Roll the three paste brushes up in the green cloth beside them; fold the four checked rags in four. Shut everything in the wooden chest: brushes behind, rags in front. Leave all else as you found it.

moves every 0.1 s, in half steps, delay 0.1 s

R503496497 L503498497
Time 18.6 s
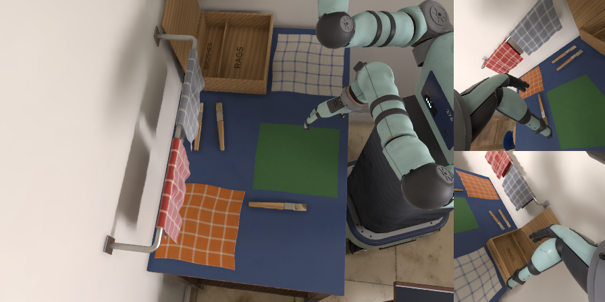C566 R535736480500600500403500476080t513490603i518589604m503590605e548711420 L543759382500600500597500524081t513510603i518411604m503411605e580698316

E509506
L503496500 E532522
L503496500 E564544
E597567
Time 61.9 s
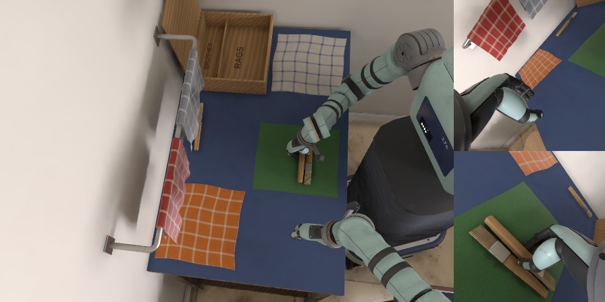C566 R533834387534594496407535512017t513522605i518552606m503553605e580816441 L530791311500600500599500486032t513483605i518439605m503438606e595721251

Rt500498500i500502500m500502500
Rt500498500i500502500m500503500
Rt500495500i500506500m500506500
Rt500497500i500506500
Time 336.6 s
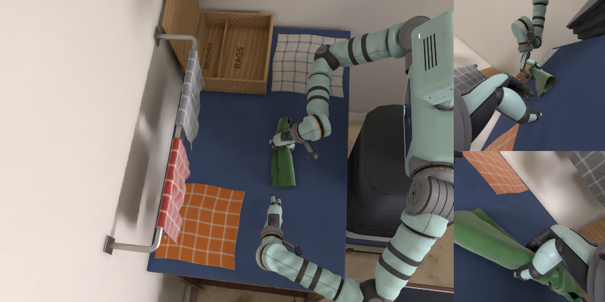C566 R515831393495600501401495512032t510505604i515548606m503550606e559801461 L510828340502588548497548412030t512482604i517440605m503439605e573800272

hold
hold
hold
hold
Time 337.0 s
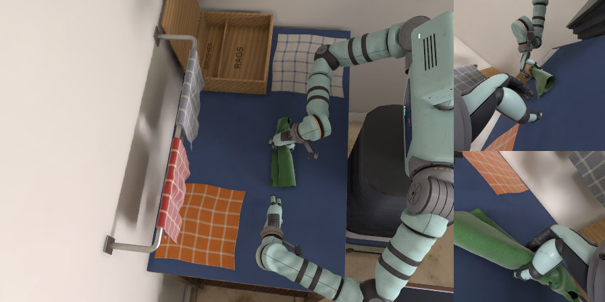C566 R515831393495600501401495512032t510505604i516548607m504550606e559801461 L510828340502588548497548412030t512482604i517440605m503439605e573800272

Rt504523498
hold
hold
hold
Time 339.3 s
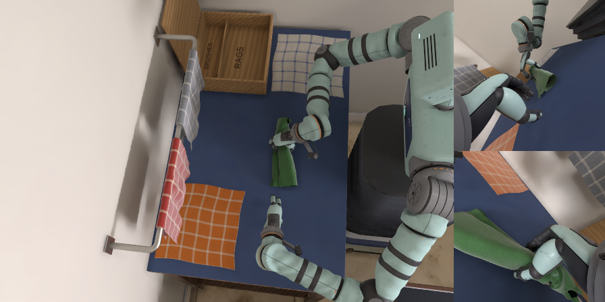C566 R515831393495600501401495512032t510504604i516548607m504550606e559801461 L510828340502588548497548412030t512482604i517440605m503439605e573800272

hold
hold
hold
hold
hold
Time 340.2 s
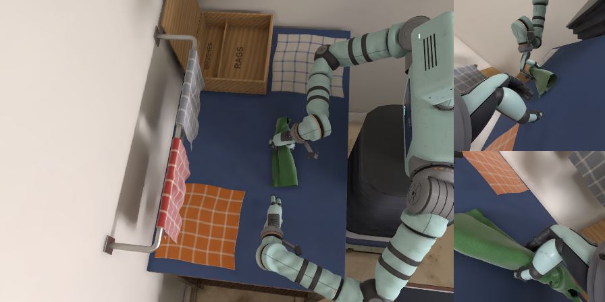C566 R515831393495600501401495512032t509504604i516548607m504551606e559801461 L510828340502588548497548412030t512482604i517440605m503439605e573800272

hold
hold
hold
hold
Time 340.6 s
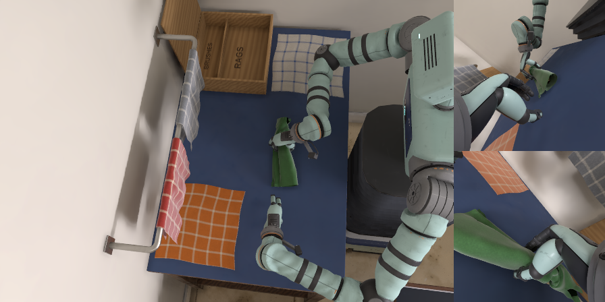C566 R515831393495600501401495512032t509504604i516548607m504551606e559801461 L510828340502588548497548412030t512482604i517440605m503439605e573800272

R502498502
R502500502
R502504502
R502506500
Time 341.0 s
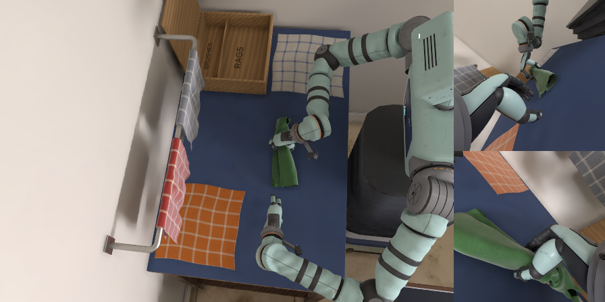C566 R515832393495600501401495512032t509504604i516548607m504551607e559801462 L510828340502588548497548412030t512482604i517440605m503439605e573800272

R502508500
R502508502
R502508502
R504508501
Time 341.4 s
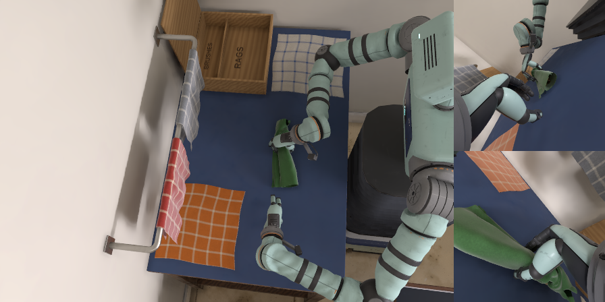C566 R515834393495600501401495512032t509504604i516548607m504551607e559802462 L510828340502588548497548412030t512482604i517440605m503439605e573800272

R504506501
hold
Rt503519498i501484494m500491497
R502498502t503517498
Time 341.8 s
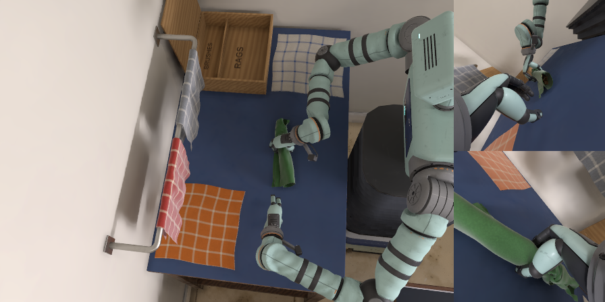C566 R515835393495600501401495512017t511514604i517543605m504545604e560802462 L510828340502588548497548412030t512482604i517440605m503439605e573800272

Rt502516498i499487495m500494498
Rm500494498
hold
R506496501t504511499i496495498m500502500
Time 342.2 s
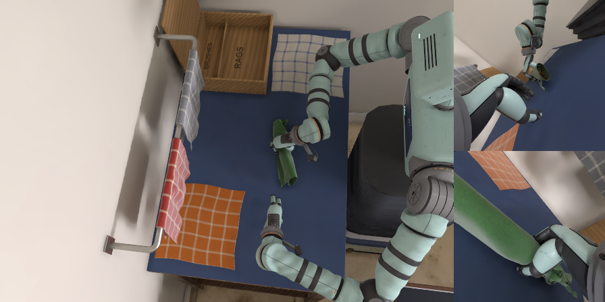C566 R515836393495600501401495512015t510514604i522541605m504543605e560802462 L510828340502588548497548412030t512482604i517440605m503439605e573800272

R510494501t503496502i497514503m499516502
Rt503484502i499534502m500533502
Rt503480500i498537499m500535500
Rt502483498i498528497
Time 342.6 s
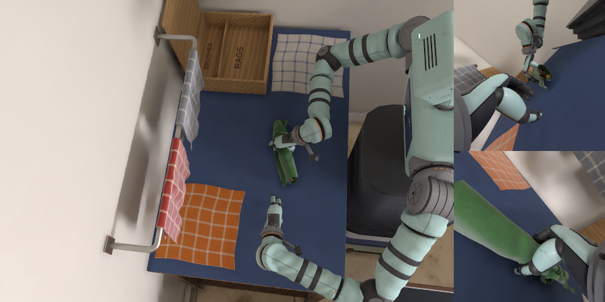C566 R516835392495600501401495512056t512502606i520570608m503571607e560803462 L510828340502588548497548412030t512482604i517440605m503439605e573800272

Rt501493499m500512498
hold
Rt500501500
hold
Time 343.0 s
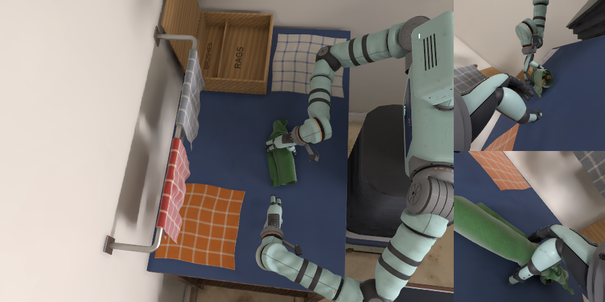C566 R516835392495600501401495512075t513495605i518583605m504583606e560803462 L510828340502588548497548412030t512482604i517440605m503439605e573800272

hold
hold
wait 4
R504494501
R504488501
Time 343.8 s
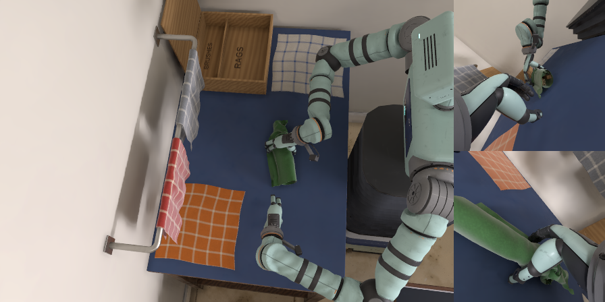C566 R516835392495600501401495512075t513495604i518583605m503583605e560803462 L510828340502588548497548412030t512482604i517440605m503439605e573800272

R502482502
R502478500
R502474500
R502472502
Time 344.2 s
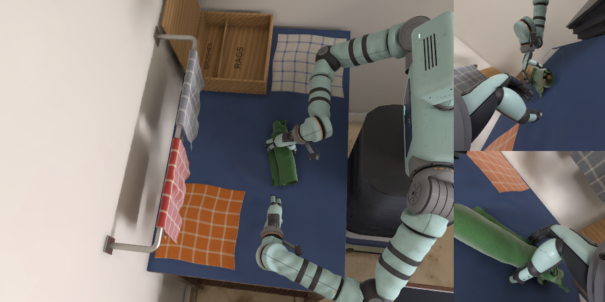C566 R516832392495600501401495512075t513495604i518583605m503583605e560802461 L510828340502588548497548412030t512482604i517440605m503439605e573800272

R502472502
R502474502
R502472502e490488499
R502472502
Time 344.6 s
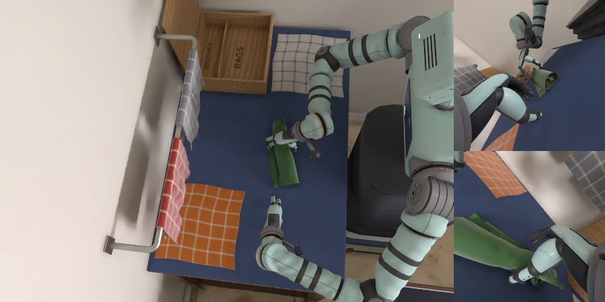C566 R516826392495600501401495512075t513495604i518583605m503583605e558801460 L510828340502588548497548412030t512482604i517440605m503439605e573800272

R503474510
R506476517
R508478529500500498500
R509480539
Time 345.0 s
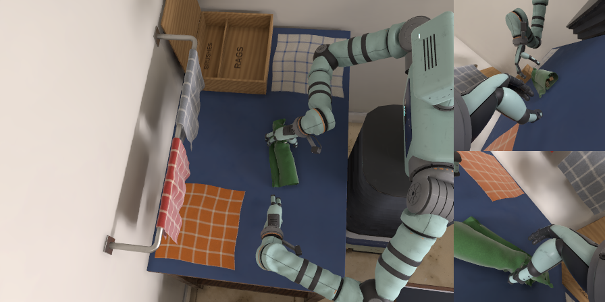C566 R517821395495600501401495512075t513495604i518583605m503583605e558800463 L510828340502588548497548412030t512482604i517440605m503439605e573800272

R510480545500500498500
R513482549499500496500
R513482549
R513482549499500496500
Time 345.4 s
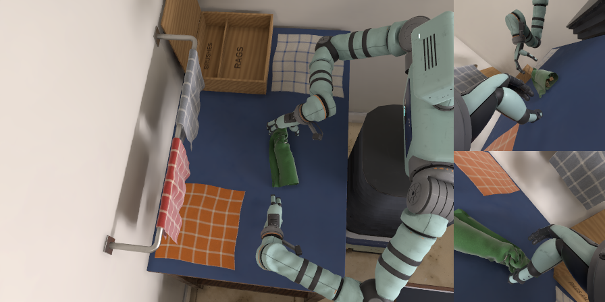C566 R519818405497600500401497512075t513495604i518583605m503583605e561799472 L510828340502588548497548412030t512482604i517440605m503439605e573800272

R512484547
R510484543
R508488531502500498500
R507492519
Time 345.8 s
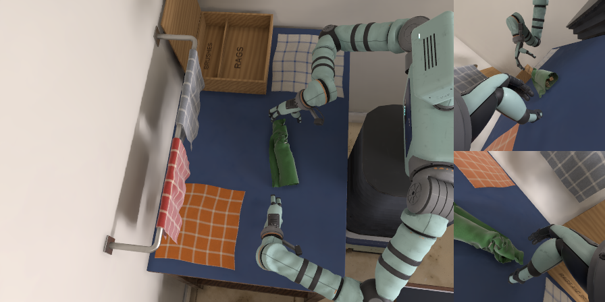C566 R521814414499600500401499512075t513495604i518583605m503583605e564797480 L510828340502588548497548412030t512482604i517440605m503439605e573800272

R503494510
hold
R502496502
hold
Rt500503500i500497500m500498500 Lt500501500i500499500m500499500
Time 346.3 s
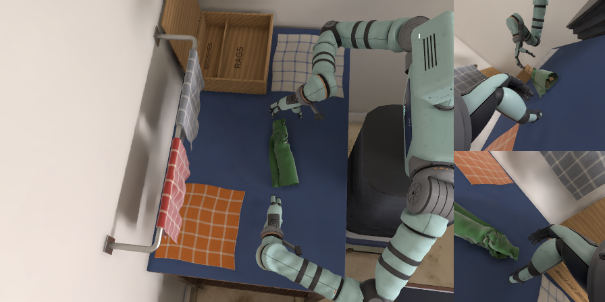C566 R521814416500600501401500512075t513495604i518583605m503583605e564796481 L510828340502588548497548412030t512482604i517440605m503439605e573800272

Rt500509500i500491500m500492500 L502494502500496500500
R500498502t500512500i500488500m500488500 L502492502498490500500
Rt500512500i500488500m500488500 L501488504498482500500
R500500502498498500500t499511500i500488500m500488500 L501484506498478500500
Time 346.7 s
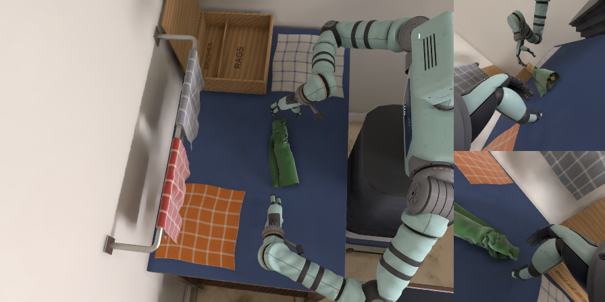C566 R521814416500600501401500512052t513507605i518571605m504572606e564796481 L509827341498588547504547412032t512483604i517439605m503438605e575800270

R499500504498496500500t500501500i500499500m500498500 L501484506498474498500
R499500504500496500500t500506500i500497500m500498500 L499484508498470498500
R499500504500496500500t500501500i500497500m500497500 L501484508498470500500
R499500504500496500500t500504500i500495500m500494500 L501482506496470501500
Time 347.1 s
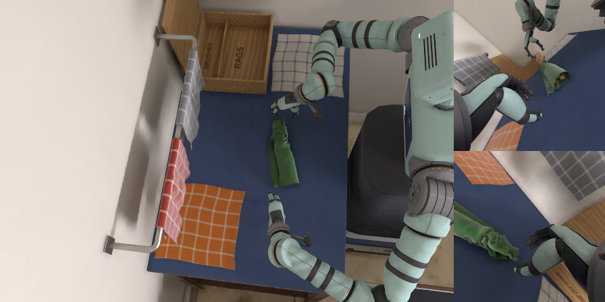C566 R520815417500600500400500509041t513513605i518566605m504567606e565797482 L509824342489589544523545414032t512483604i517439605m503438605e580799267

R499500504t500504500i500496500 L499482506496470501500
R499500504500498500500t500505499i500497499m500499499 L499482506498470500500
R499500504500496500500t500511498i500493499m500497499 L501484508498470498500
R498500502500496500500t500501500i500499500m500499500 L503486510496472499500
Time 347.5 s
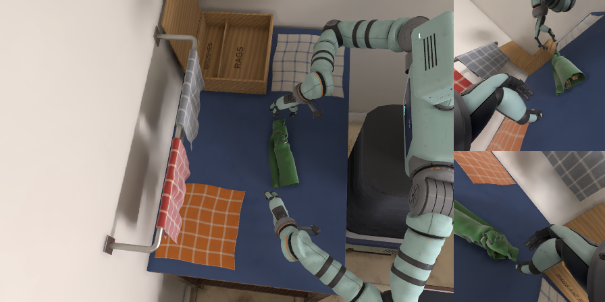C566 R519815418500600500400500506030t513518604i518560605m504562605e566797483 L508821343480591538543542420032t512483604i517439605m503438605e583795263

R496500503t500504500i500497500m500497500 L504486514496472497500
R497500504500496500500t500496501i500503501m500500501 L502488518495472495500
R499502504m500501500 L503492522495472493500
R499502504500496502500i500503500m500501500 L505494522493472493500
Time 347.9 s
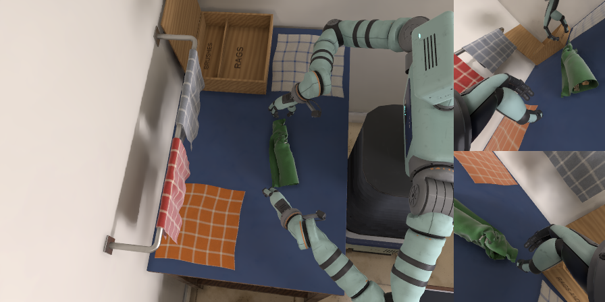C566 R518816418500600500400500504029t513518604i518560606m504561605e567797483 L508819346477593530561537430032t512483604i517439605m503438605e582795264

R498502502 L505494522493472493500
R498502502500496500500 L503494522493472493500
R496502503 L505494522493472491500
R497502504498498500500 L505494522493472491500
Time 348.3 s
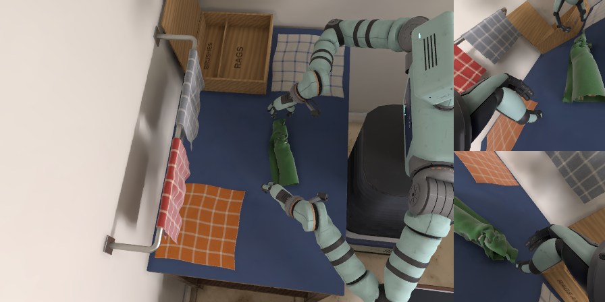C566 R517817419500600501400500501032t513517605i518562605m504562605e568798484 L509819350478595520577530443032t512483604i517439605m503438605e578802270

R497502504498496500500 L503494522493472493500
R497500504500496500500 L505494522493472493500
R498500502500496500500 L505496522493472491500
R498502502 L503496522493472491500
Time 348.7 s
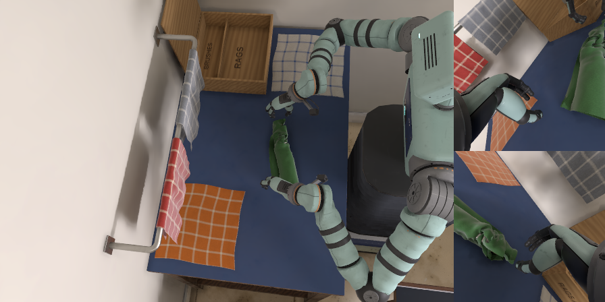C566 R516818419500600500400500498032t513517605i518562605m504562605e568798485 L509818355481598510589522460032t512483604i517439605m503438605e571807280

R496502503500496500500 L505496522495472491500
R494502503500494502500 L507498521495472491500
R494504503500494502500 L509502521496474488500
R494506503500494500500 L509504521496474488500
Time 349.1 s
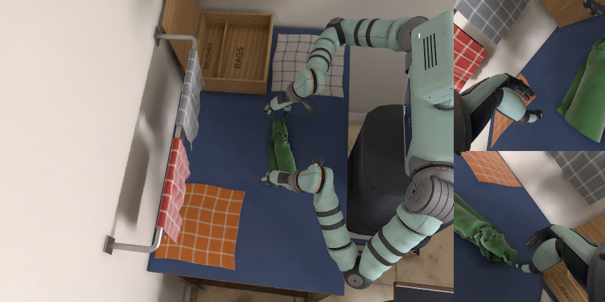C566 R514820420500600500400500494032t513517605i518562605m504562605e569798485 L510819359487599504597513479032t512483604i517439605m503438605e565812291

R494506503500494500500 L509506521496474488500
R494506503500494500500 L509504521498474488500
R494506503500496500500 L509504519498474488500
R494504503500496500500 L509504519497476490500
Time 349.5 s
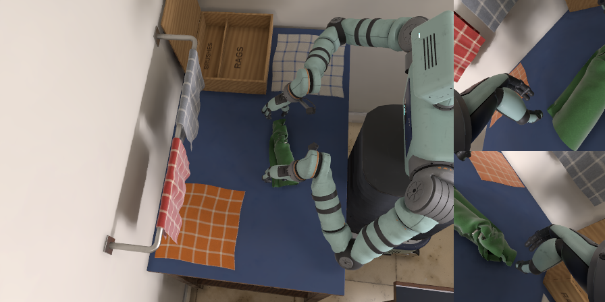C566 R513822421500600501400500490032t513517605i518562605m504562605e570799486 L512821364496600501600504499032t512483604i517439605m503438605e563818306

R496502503498496500500 L508502513497482492500
R498500502 L505500507499490496500
R500498500500498500500 L503500504500496498500
hold
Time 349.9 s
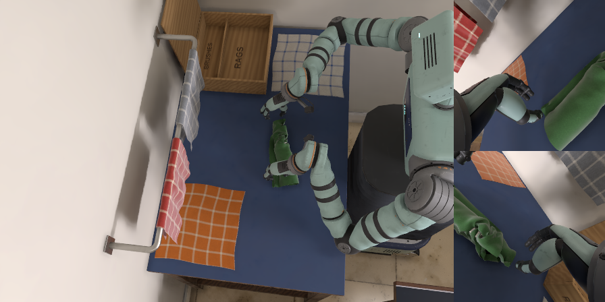C566 R512823421500600500401500488032t513517605i518562605m504562605e571799487 L513822366500600500600500508032t512483604i517439605m503438605e564821314

hold
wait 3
L502496498
R502496498
hold
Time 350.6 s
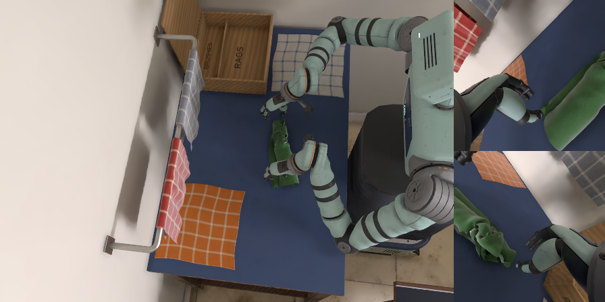C566 R512823421500600500401500488032t513517605i518562605m504562605e571798487 L513822366500600500600500508032t512483604i517439605m503438605e564821314

hold
hold
L502496500500504500500
L502498500500510500500
L502498502500520500500
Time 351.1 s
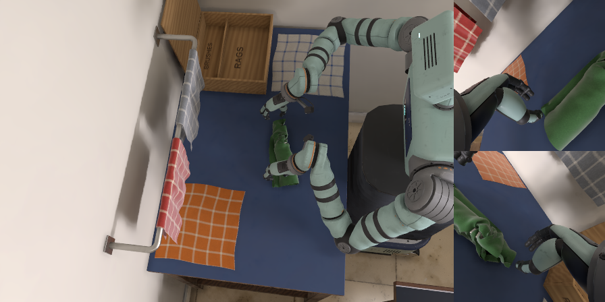C566 R512823421500600500401500488032t513517605i518562605m504562605e570798486 L513822366500600500600500506032t512483604i517439605m503438605e564820312

L500498502500528500500
L498500502500534500500
L499500504500536500500
L501498504502536500500
